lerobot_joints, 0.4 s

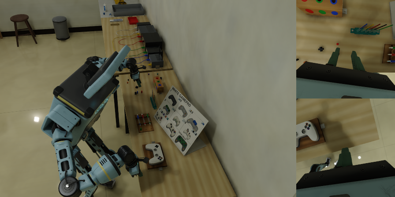R joints 86 51 -60 117 -115 85 29, 512 -215 124, 31 17 -93, 49 -87 0, 0. L joints 129 146 -99 137 -103 79 14, 166 566 131, 29 13 -95, 39 -92 -1, 37. Torso joints 407. Base. Camera 834 -958 1364, -28 72 -64, 93 38 2
{"right_j1.pos": 86.3, "right_j2.pos": 51.1, "right_j3.pos": -59.8, "right_j4.pos": 117.0, "right_j5.pos": -114.7, "right_j6.pos": 85.1, "right_j7.pos": 29.2, "right_grip.pos": 0, "left_j1.pos": 129.1, "left_j2.pos": 146.4, "left_j3.pos": -98.6, "left_j4.pos": 136.9, "left_j5.pos": -103.1, "left_j6.pos": 78.7, "left_j7.pos": 14.2, "left_grip.pos": 34, "t1.pos": 406.6, "forward.pos": 0.0, "left.pos": 0.0, "turn_left.pos": 0.0}

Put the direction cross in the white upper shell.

{"right_j1.pos": 86.2, "right_j2.pos": 51.1, "right_j3.pos": -59.9, "right_j4.pos": 117.0, "right_j5.pos": -114.7, "right_j6.pos": 85.0, "right_j7.pos": 29.2, "right_grip.pos": 0, "left_j1.pos": 102.2, "left_j2.pos": 146.3, "left_j3.pos": -98.5, "left_j4.pos": 135.2, "left_j5.pos": -99.7, "left_j6.pos": 51.5, "left_j7.pos": 18.9, "left_grip.pos": 34, "t1.pos": 406.8, "forward.pos": 0.2, "left.pos": -0.1, "turn_left.pos": 0.0}
